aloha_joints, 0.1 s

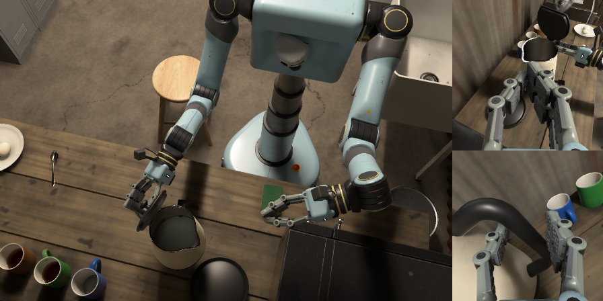R joints 26 8 103 -14 -51 -134, 685 -341 1059, 95 -26 -19, -32 -83 -46, 47. L joints 69 -5 70 56 -89 142, 681 4 1253, 35 -87 -35, -92 -38 2, 0. Torso joints 435. Camera 952 -24 2104, -43 -11 -90, -24 97 0
[1.199, -0.079, 1.218, 0.974, -1.553, 2.476, 0.00, 0.456, 0.132, 1.805, -0.242, -0.888, -2.336, 0.45, 0.435]

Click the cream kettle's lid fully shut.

[1.206, -0.080, 1.218, 0.974, -1.556, 2.479, 0.00, 0.500, 0.053, 1.738, -0.143, -0.816, -2.430, 0.40, 0.435]
